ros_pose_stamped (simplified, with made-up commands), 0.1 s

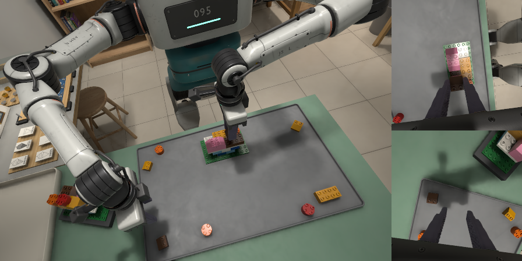R 560 -290 881, -1 0 -100, -99 -16 1, 47. L 395 1 911, -1 1 -100, -100 0 1, 30. Base. Camera 718 -96 1470, -54 -1 -84, 21 97 -15
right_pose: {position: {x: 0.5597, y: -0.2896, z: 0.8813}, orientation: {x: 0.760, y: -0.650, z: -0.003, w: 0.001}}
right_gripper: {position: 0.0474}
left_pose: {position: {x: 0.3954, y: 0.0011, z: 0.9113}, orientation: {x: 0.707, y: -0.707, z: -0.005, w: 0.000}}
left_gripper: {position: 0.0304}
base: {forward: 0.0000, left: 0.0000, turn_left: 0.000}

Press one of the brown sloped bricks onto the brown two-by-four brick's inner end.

right_pose: {position: {x: 0.5598, y: -0.2893, z: 0.8814}, orientation: {x: 0.760, y: -0.650, z: -0.003, w: 0.001}}
left_pose: {position: {x: 0.3980, y: -0.0014, z: 0.9052}, orientation: {x: 0.708, y: -0.706, z: -0.001, w: 0.000}}
left_gripper: {position: 0.0000}
base: {forward: -0.0001, left: 0.0000, turn_left: 0.000}
